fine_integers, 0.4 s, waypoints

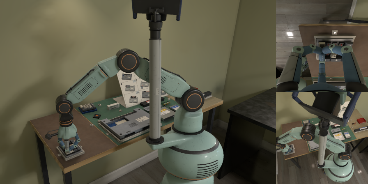R 49 603 890, 0 -1 -100, 98 -20 1, 1, tips 0 -7 133, 8 5 133, -7 4 133. Base. Camera -958 622 1617, 86 -32 -39, -33 -94 3
4881,60349,88972,24230,19883,8,76,0,-739,13334,784,467,13290,-736,449,13314,0,0,0

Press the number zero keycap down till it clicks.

4873,60351,88302,24230,19883,10,0,0,-119,13021,121,39,12943,-35,56,12921,-1,5,0
